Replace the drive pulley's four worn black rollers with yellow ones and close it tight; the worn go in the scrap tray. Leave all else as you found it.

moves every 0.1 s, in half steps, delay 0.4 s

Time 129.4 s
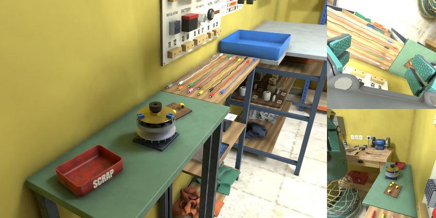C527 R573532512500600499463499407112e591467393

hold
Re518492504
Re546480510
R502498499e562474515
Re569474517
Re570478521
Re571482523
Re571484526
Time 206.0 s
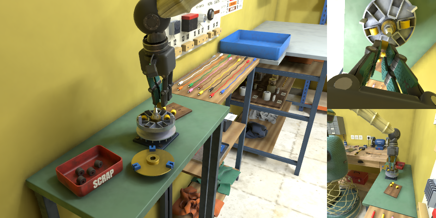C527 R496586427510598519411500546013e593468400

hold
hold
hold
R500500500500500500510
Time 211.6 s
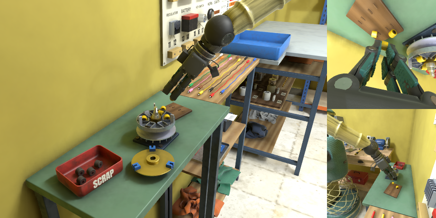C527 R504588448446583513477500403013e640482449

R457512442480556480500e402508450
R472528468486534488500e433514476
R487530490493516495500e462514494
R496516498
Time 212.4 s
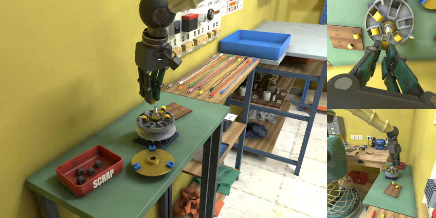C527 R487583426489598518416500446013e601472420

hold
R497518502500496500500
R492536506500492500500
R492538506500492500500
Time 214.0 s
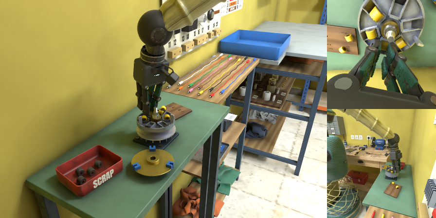C527 R485593428488598517418500442013e597476421

R502486496e509498505
R505470493
R507452492
R513446510500484500500
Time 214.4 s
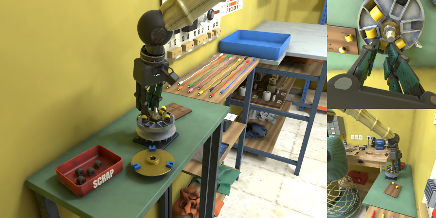C527 R485593428488598517418500442022e597475421

R522450544500460500500
R527472580500440500500e573540608
R529500602500426500500e573568631
R528530603500426500500e562582627
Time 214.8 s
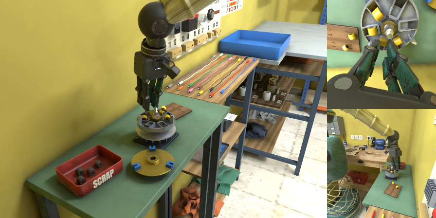C527 R486587427488598517418500442017e600474421

R525556593502434499500e544588611
R517568570502448499500e526576581
R510566538500470500500e506550546
R503546513500488500500e498524520
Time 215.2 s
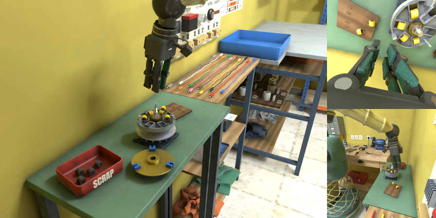C527 R492580442482598510449500414017e615481442

R500518500e497506505
R500504497e499500498
Re502498499
hold
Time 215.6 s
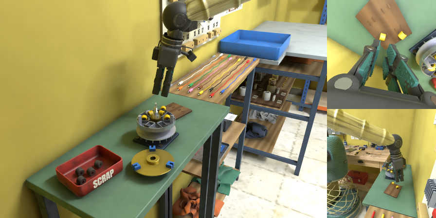C527 R495594457479598502486499401017e621497460

hold
hold
hold
hold
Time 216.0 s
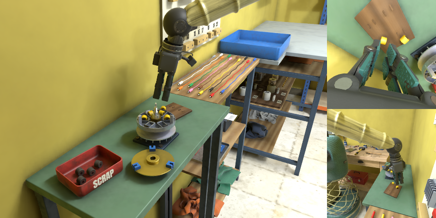C527 R496596458479598502487499401017e621498461

R500500497
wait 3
R497514500501498502506
R493528501
R492530503
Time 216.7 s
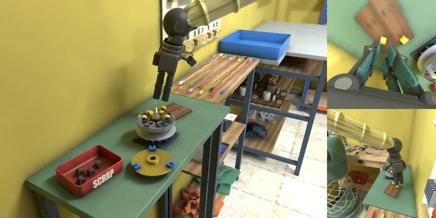C527 R496596457480598502487500401017e621498461

R494524502
R497520500
R496518498
R496512498
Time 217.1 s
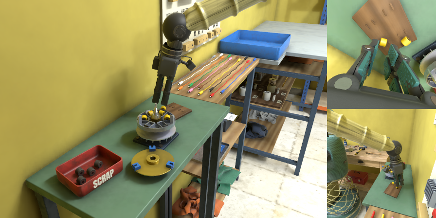C527 R495601457479598502488500401023e619499461

hold
hold
hold
R500498500500500500477
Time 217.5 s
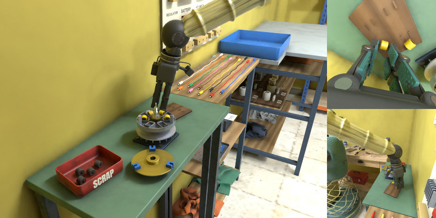C527 R494605458479598503488500401023e617500461

hold
hold
hold
R500496497e502504503
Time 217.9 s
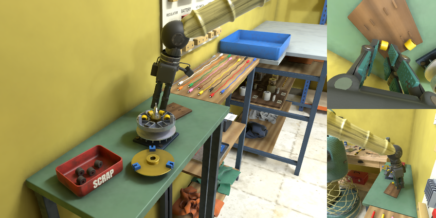C527 R494605458479598503488500401021e617500461

R500476497e508498501
R500448497500496500500e515490496
R499416483500486500500e521484494
R497402464502474499500e521484494
